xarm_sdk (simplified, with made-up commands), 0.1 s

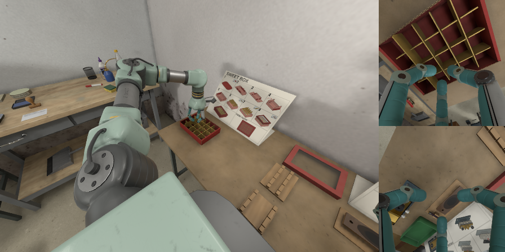R 460 -202 1040, 0 0 -100, 98 17 0, 53, tips 0 -35 136, 30 18 136, -30 17 136. L 458 486 932, 0 0 -100, 1 -100 0, 22, tips 0 19 146, 16 -10 146, -16 -9 146. Base. Head 52 43. Camera 77 66 1410, 45 57 -69, 79 -62 0
right.set_servo_cartesian([460.0, -201.6, 1040.1, -179.9, 0.0, 100.0])
right.set_gripper_position(319)
right.move_thumb(0.0, -34.8, 136.1)
right.move_index(29.9, 17.5, 135.9)
right.move_middle(-29.8, 17.4, 135.8)
left.set_servo_cartesian([458.4, 485.5, 932.4, 179.7, 0.3, 0.8])
left.set_gripper_position(129)
left.move_thumb(0.0, 18.8, 146.4)
left.move_index(16.2, -9.7, 146.0)
left.move_middle(-16.2, -9.2, 146.4)
base.move(0.0, 0.0, 0.0)
head.move(51.8, 43.2)

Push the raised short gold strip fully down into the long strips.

right.set_servo_cartesian([460.3, -201.3, 1040.1, -179.9, 0.0, 100.0])
right.move_index(29.9, 17.3, 136.0)
right.move_middle(-29.8, 17.5, 135.7)
left.set_servo_cartesian([458.3, 529.4, 925.2, 179.9, 0.1, 1.3])
left.set_gripper_position(131)
left.move_thumb(0.0, 19.0, 146.4)
left.move_index(16.4, -9.9, 146.0)
left.move_middle(-16.3, -9.1, 146.4)
base.move(0.0, -0.1, 0.0)
